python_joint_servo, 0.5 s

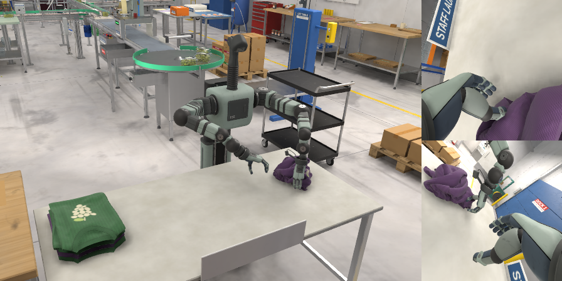R joints 107 51 64 98 23 -18 -94, 549 -135 972, 12 22 -97, 44 86 26, 60, tips 12 3 105, 18 76 106, 3 75 105, -11 76 102. L joints 87 19 81 63 63 -2 -91, 569 110 843, -24 25 -94, -66 67 35, 38, tips 13 -14 104, 18 -64 105, 3 -64 105, -10 -65 102. Torso joints 736. Base. Camera 1874 -1167 1925, -79 44 -43, 48 88 2
right.servo_j([1.861, 0.893, 1.109, 1.712, 0.398, -0.317, -1.649])
right.gripper.move(0.060)
right.move_thumb(0.012, 0.003, 0.105)
right.move_index(0.018, 0.076, 0.106)
right.move_middle(0.003, 0.075, 0.105)
right.move_ring(-0.011, 0.076, 0.102)
left.servo_j([1.526, 0.336, 1.406, 1.099, 1.097, -0.043, -1.584])
left.gripper.move(0.038)
left.move_thumb(0.013, -0.014, 0.104)
left.move_index(0.018, -0.064, 0.105)
left.move_middle(0.003, -0.064, 0.105)
left.move_ring(-0.010, -0.065, 0.102)
torso.move(0.736)
base.move(0.000, 0.000, 0.000)

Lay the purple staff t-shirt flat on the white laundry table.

left.servo_j([1.524, 0.351, 1.407, 1.123, 1.094, -0.035, -1.577])
left.gripper.move(0.022)
left.move_thumb(0.013, -0.021, 0.104)
left.move_index(0.018, -0.055, 0.105)
left.move_middle(0.003, -0.055, 0.105)
left.move_ring(-0.010, -0.056, 0.102)
